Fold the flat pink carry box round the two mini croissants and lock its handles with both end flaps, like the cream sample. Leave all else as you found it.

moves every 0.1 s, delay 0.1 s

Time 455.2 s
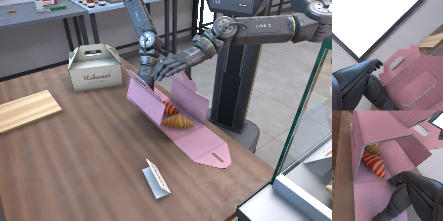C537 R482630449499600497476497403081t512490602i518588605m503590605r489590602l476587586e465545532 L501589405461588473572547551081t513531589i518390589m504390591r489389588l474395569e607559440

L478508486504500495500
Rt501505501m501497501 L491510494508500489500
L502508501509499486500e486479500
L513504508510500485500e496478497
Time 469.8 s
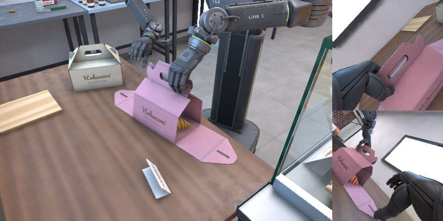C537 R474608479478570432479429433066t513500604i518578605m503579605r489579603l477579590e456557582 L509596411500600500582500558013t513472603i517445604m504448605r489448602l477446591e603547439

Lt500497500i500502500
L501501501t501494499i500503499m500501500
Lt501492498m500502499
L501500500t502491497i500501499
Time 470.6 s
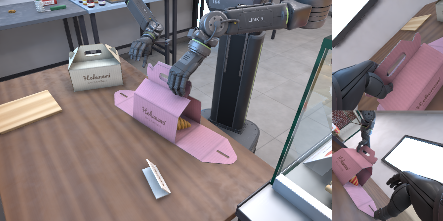C537 R474608479479570432479429433066t513500604i518578605m503579605r489579603l477579590e456557582 L509598411500600500582500558004t514464601i517446603m504449605r489448602l477446591e603548439

Lt499507501m499500500
Lt498511502m499499501
hold
Lt500501502m501499500
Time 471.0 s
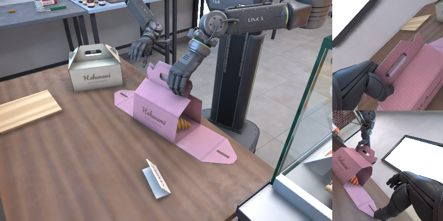C537 R474608479478570432479429433066t513500604i518578605m503579605r489579603l477579590e456557582 L509597411500600500582500558012t513471602i517446603m503448605r489448602l477446591e603548439

Lt500495501
Lt501492500
Lt501489499
L501500501t502488497i500501501m500501500
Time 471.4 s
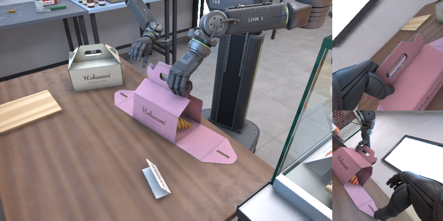C537 R474608479478570432479429433066t513500604i518578605m503579605r489579603l477579590e456557582 L509597411500600500582500558011t513470603i517445603m504447605r489448602l477446591e603548439

Lt502491497i500502501
L501499501t500501499i500503501m500502500
Lt499509500m500503499
Li500503498m500501499
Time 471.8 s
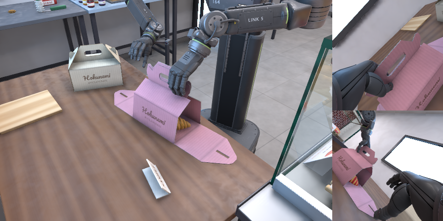C537 R474608479479570432479429433066t513500604i518578605m503579605r489579603l477579590e456557582 L509597411500600500582500558004t514464602i517446604m504448605r489448602l477446591e603548439

L501500500t499509500i500499499
Lt499507499i501496499m500499500
Lt499503499
Lt500497500i500498500
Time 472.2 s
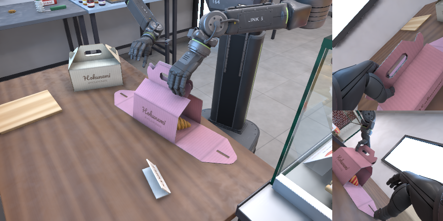C537 R474608479478570432479429433066t513500604i518578605m503579605r489579603l477579590e456557582 L509598411500600500582500558015t513474602i517445603m504449604r489448602l477446591e603548439

Lt501490499i499501500
Lt501491500
Lt501492500i500502500
Lt501492500m500500501
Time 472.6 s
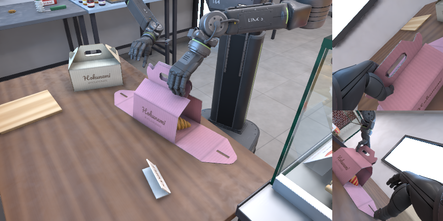C537 R474608479478570432479429433066t513500604i518578605m503579605r489579603l477579590e456557582 L509598411500600500582500558009t514468602i517445603m504448605r489448602l477446591e603548439

Lt501493500
Lt501496500
Lt500501500i500501500
Lt499509500i499502500m500501499
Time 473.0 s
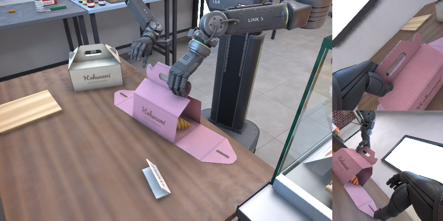C537 R474608479479570432479429433066t513500604i518578605m503579605r489579603l477579590e456557582 L509598411500600500582500558005t514464603i517445603m504447606r489448602l477446591e603548439

Lm500502498
Lt499509500i499503499m500501499
Lt499508500i500502499
Lt500504499i501501499
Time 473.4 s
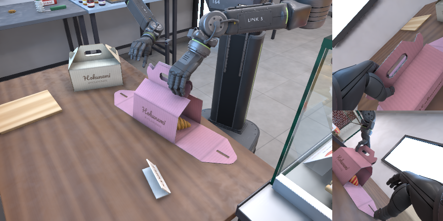C537 R474608479479570432479429433066t513500604i518578605m503579605r489579603l477579590e456557582 L509598411500600500582500558013t513473603i516447603m504449604r489448602l477446591e603548439

Lt501497498i502500499
Lt501492498i502499500
Li502498500
Li500497501
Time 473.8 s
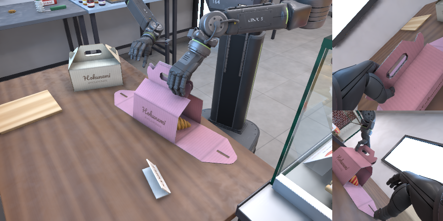C537 R474608479478570432479429433066t513500604i518578605m503579605r489579603l477579590e456557582 L509598411500600500582500558013t514472601i518446602m504448605r489448602l477446591e603548439

Li499498501m500499500
Lt499508503i499498502m499499500r500505500l500504500
Li499499502
Li500500502r500505500l500504500
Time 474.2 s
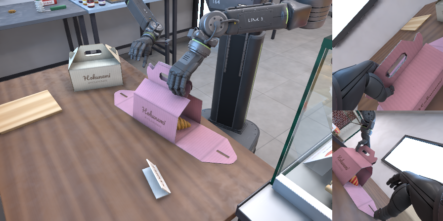C537 R474608479478570432479429433066t513500604i518578605m503579605r489579603l477579590e456557582 L509598411500600500582500558015t513473602i518443604m504447605r489450602l477447591e603548439

Li500502500r500501500l500504500
Li500505500l500504500
Li500505500l500504500
Ll500504500
